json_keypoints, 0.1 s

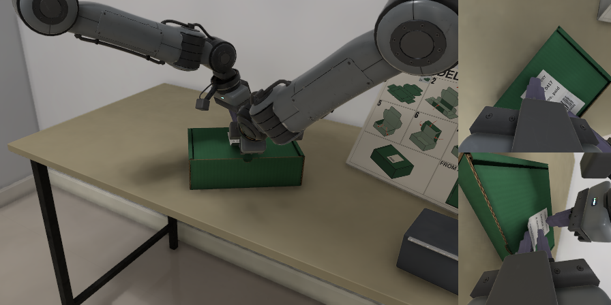R 320 118 106, 46 65 -60, 35 49 80, 14. L 381 193 97, 37 -6 -93, -10 -99 2, 0. Base. Camera -300 -517 522, 60 66 -45, 75 -66 2
{"right": {"points": [264.7, 40.3, 178.1, 314.3, 110.1, 92.3, 326.2, 126.7, 119.5]}, "left": {"points": [336.5, 199.4, 207.8, 380.1, 182.8, 96.8, 382.1, 202.7, 96.5]}, "base": [0.0, 0.0, 0.000]}

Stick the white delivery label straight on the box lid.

{"right": {"points": [261.0, 32.9, 179.1, 310.7, 102.7, 93.3, 322.6, 119.3, 120.5]}, "left": {"points": [336.5, 199.8, 197.2, 380.4, 183.0, 86.3, 382.6, 204.1, 86.0]}}
